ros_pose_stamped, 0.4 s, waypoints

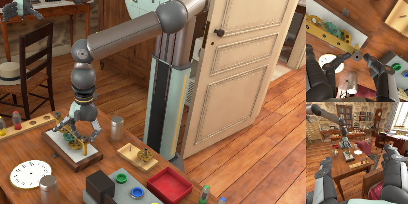R 536 -347 358, 41 91 -7, 91 -40 8, 126, tips 0 -75 145, 23 74 147, 0 74 147, -23 74 147. L 630 268 118, 0 -1 -100, -46 89 -1, 32, tips 0 26 145, 23 -102 129, 0 -23 147, -23 -102 129. Base. Camera 1090 978 791, -64 -57 -52, -71 70 10
right_pose: {position: {x: 0.5358, y: -0.3471, z: 0.3579}, orientation: {x: -0.597, y: -0.423, z: -0.588, w: 0.346}}
right_gripper: {position: 0.1261}
right_thumb: {thumb_x: 0.0000, thumb_y: -0.0753, thumb_z: 0.1451}
right_index: {index_x: 0.0230, index_y: 0.0736, index_z: 0.1467}
right_middle: {middle_x: 0.0000, middle_y: 0.0736, middle_z: 0.1467}
right_ring: {ring_x: -0.0230, ring_y: 0.0736, ring_z: 0.1467}
left_pose: {position: {x: 0.6296, y: 0.2676, z: 0.1178}, orientation: {x: -0.237, y: 0.971, z: -0.004, w: 0.000}}
left_gripper: {position: 0.0317}
left_thumb: {thumb_x: 0.0000, thumb_y: 0.0259, thumb_z: 0.1452}
left_index: {index_x: 0.0230, index_y: -0.1022, index_z: 0.1294}
left_middle: {middle_x: 0.0000, middle_y: -0.0234, middle_z: 0.1467}
left_ring: {ring_x: -0.0230, ring_y: -0.1023, ring_z: 0.1295}
base: {forward: 0.0000, left: 0.0000, turn_left: 0.000}

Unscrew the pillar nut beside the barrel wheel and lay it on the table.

right_pose: {position: {x: 0.5357, y: -0.3471, z: 0.3575}, orientation: {x: -0.597, y: -0.423, z: -0.587, w: 0.346}}
left_pose: {position: {x: 0.6292, y: 0.2675, z: 0.1165}, orientation: {x: 0.210, y: 0.978, z: -0.004, w: 0.001}}
left_gripper: {position: 0.0316}
left_thumb: {thumb_x: 0.0000, thumb_y: 0.0258, thumb_z: 0.1453}
left_index: {index_x: 0.0230, index_y: -0.1026, index_z: 0.1299}
left_middle: {middle_x: 0.0000, middle_y: -0.0238, middle_z: 0.1468}
left_ring: {ring_x: -0.0230, ring_y: -0.1027, ring_z: 0.1291}
base: {forward: 0.0001, left: -0.0001, turn_left: 0.000}
